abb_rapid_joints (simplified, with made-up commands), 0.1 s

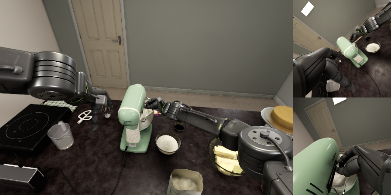R joints 79 5 -104 51 44 -8 120, 701 118 251, 12 85 -52, 99 -14 0, 13, tips 13 26 104, 17 51 105, 4 53 105, -10 50 102, -23 53 92. L joints -17 130 32 136 85 -54 76, 429 205 420, 0 0 -100, -100 0 0, 81, tips 13 10 103, 18 -89 104, 3 -90 105, -11 -90 102, -24 -88 86. Torso joints 863. Camera 141 18 718, 79 15 -59, 18 -98 0
T_ROB_R: MoveAbsJ [79.0,4.7,-104.4,50.6,43.9,-8.2,119.6], v10, fine, tool0;
T_ROB_R: g_MoveTo 13.4;
T_ROB_R: Set_thumb [13.0,26.4,104.4];
T_ROB_R: Set_index [17.3,51.5,105.3];
T_ROB_R: Set_middle [3.6,53.3,105.0];
T_ROB_R: Set_ring [-10.3,50.4,102.3];
T_ROB_R: Set_little [-23.4,53.0,91.8];
T_ROB_L: MoveAbsJ [-17.3,129.8,31.8,135.7,85.3,-54.2,75.6], v10, fine, tool0;
T_ROB_L: g_MoveTo 80.6;
T_ROB_L: Set_thumb [12.6,10.3,103.3];
T_ROB_L: Set_index [17.8,-89.0,104.3];
T_ROB_L: Set_middle [3.3,-89.5,105.3];
T_ROB_L: Set_ring [-10.6,-90.1,102.1];
T_ROB_L: Set_little [-23.7,-87.9,85.7];
Set_torso [863.3];

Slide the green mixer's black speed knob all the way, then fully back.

T_ROB_R: MoveAbsJ [78.8,4.3,-104.3,50.1,43.7,-8.3,119.5], v20, fine, tool0;
T_ROB_R: g_MoveTo 6.0;
T_ROB_R: Set_thumb [13.0,30.4,104.4];
T_ROB_R: Set_index [17.3,46.5,105.3];
T_ROB_R: Set_middle [3.6,49.3,105.0];
T_ROB_R: Set_ring [-10.3,45.4,102.3];
T_ROB_R: Set_little [-23.4,47.5,91.9];
